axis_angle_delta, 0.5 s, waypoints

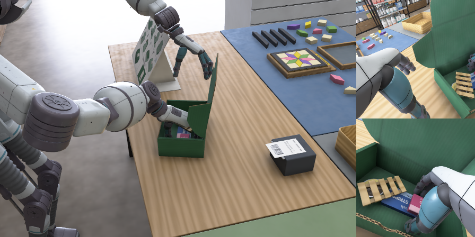R 707 -110 23, 3 13 -99, 99 -13 1, 76, tips 21 10 153, 30 106 155, 6 107 153. L 751 162 150, -6 -33 -94, -97 23 -2, 113, tips 21 9 153, 30 -124 155, 6 -125 155. Base. Camera 713 -1281 941, -1 82 -58, 100 -1 -4

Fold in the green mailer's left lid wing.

right position: -0.2 -0.1 -1.4; rotation: 0.35 0.93 0.09 1.8; gripper: 7.7; thumb: 0.0 0.0 0.0; index: 0.0 0.0 0.0; middle: 0.0 0.1 0.2
left position: 2.4 -4.6 0.1; rotation: -0.35 0.25 0.90 6.8; gripper: 11.3; thumb: 0.0 -0.1 0.0; index: 0.0 -0.1 0.0; middle: 0.0 0.1 0.0
base: 0.0 0.0 0.0
